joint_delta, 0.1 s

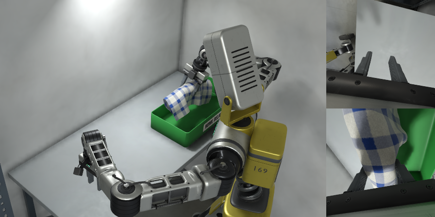R joints 103 106 -97 115 -85 79 -63, 331 -458 158, 28 15 -95, -92 33 -21, 61. L joints 94 44 -96 93 -87 87 -65, 482 215 133, 0 0 -100, 92 -39 0, 40. Torso joints 406. Base. Camera -32 1127 1262, 23 -76 -60, -94 -32 5

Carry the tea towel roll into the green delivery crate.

R479523485472505495448490 L500501500500499499499500 B500500500
